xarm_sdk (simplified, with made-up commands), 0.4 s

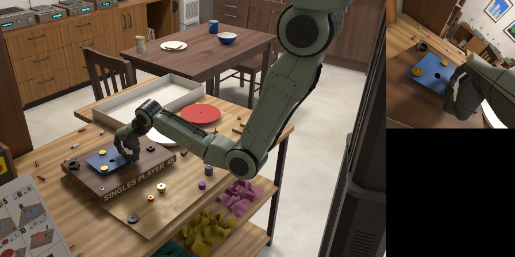R 642 -142 77, 0 0 -100, 87 -50 0, 7, tips 23 37 129, 28 73 130, 8 53 82, -14 49 73. Base. Camera 56 831 869, 28 -81 -52, -94 -33 0
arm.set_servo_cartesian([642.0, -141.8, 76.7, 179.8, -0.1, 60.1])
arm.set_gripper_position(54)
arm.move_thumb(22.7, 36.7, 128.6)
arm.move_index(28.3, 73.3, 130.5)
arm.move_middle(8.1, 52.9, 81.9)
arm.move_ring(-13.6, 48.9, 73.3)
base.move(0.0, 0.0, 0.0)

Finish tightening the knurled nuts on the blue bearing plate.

arm.set_servo_cartesian([641.8, -139.8, 75.5, 180.0, 0.1, 45.1])
arm.set_gripper_position(0)
arm.move_thumb(24.3, 54.1, 120.3)
arm.move_index(27.8, 56.5, 121.1)
arm.move_middle(8.1, 54.0, 76.3)
arm.move_ring(-13.6, 50.8, 68.4)
base.move(0.1, 0.0, 0.0)
